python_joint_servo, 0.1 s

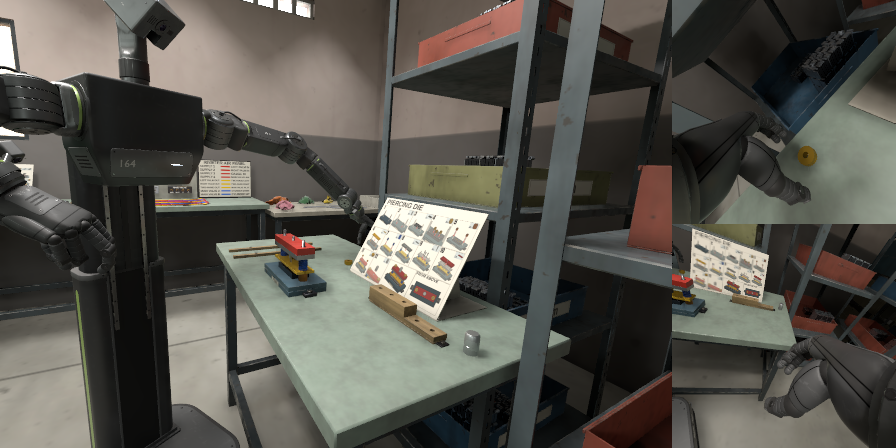R joints 99 82 -115 116 113 -40 -10, 423 -256 231, -21 31 -93, 82 57 0, 40, tips 12 13 105, 20 65 106, 5 66 106, -8 34 55, -17 33 50. L joints 56 86 -106 59 83 -14 47, 333 745 70, 0 0 -100, -61 -80 0, 70, tips 13 2 104, 20 -80 105, 5 -81 106, -8 -34 56, -18 -33 50. Torso joints 828. Base. Camera 936 -418 372, -54 82 -18, 83 56 4
right.servo_j([1.730, 1.437, -2.004, 2.026, 1.964, -0.695, -0.168])
right.gripper.move(0.040)
right.move_thumb(0.012, 0.013, 0.105)
right.move_index(0.020, 0.065, 0.106)
right.move_middle(0.005, 0.066, 0.106)
right.move_ring(-0.008, 0.034, 0.055)
right.move_little(-0.017, 0.033, 0.050)
left.servo_j([0.977, 1.508, -1.856, 1.032, 1.447, -0.240, 0.826])
left.gripper.move(0.070)
left.move_thumb(0.013, 0.002, 0.104)
left.move_index(0.020, -0.080, 0.105)
left.move_middle(0.005, -0.081, 0.106)
left.move_ring(-0.008, -0.034, 0.056)
left.move_little(-0.018, -0.033, 0.050)
torso.move(0.828)
base.move(0.000, 0.000, 0.000)

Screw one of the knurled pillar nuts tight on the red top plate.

right.servo_j([1.729, 1.439, -2.004, 2.023, 1.969, -0.697, -0.175])
right.move_thumb(0.013, 0.012, 0.105)
left.servo_j([0.979, 1.512, -1.856, 1.039, 1.428, -0.242, 0.842])
left.move_thumb(0.012, 0.002, 0.105)
left.move_index(0.020, -0.081, 0.105)
base.move(-0.007, 0.019, -0.051)
